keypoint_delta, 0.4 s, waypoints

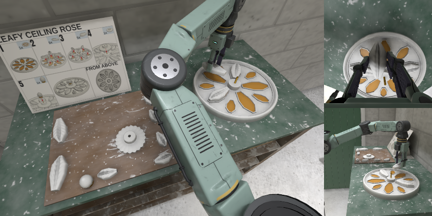R 205 448 557, 0 100 -1, 63 1 78, 45. Base. Camera 553, -2 80 59, 100 2 0

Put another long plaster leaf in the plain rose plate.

R519536513508500509493499497 B499500500
